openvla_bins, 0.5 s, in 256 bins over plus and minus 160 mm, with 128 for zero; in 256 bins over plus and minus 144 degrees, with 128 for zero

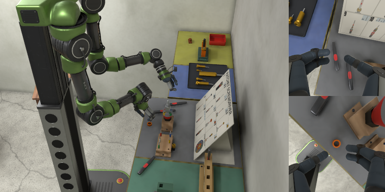R 15 130 1959, 32 76 57, 70 21 -68, 40, tips 0 -29 130, 12 28 131, -12 28 131. L 190 -48 2049, 59 65 49, -4 62 -78, 32, tips 0 25 130, 12 -24 131, -12 -24 131. Base. Camera 2223, -2 -78 -62

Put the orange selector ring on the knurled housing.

135 133 134 128 130 139 80 128 128 128 128 128 128 128 128 128 128 128 128 128 128 128 65 128 128 128 128 128 128 128 128 128 128 128 128
